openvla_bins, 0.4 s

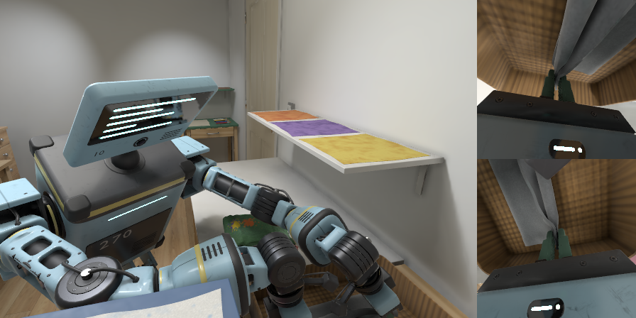R 116 364 560, 20 90 38, 24 33 -91, 9. L 331 344 612, 52 75 41, -24 -33 91, 9. Base. Camera 598, -1 -95 -33

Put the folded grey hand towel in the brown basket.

130 143 128 122 128 131 12 130 143 127 123 128 130 13 128 128 128
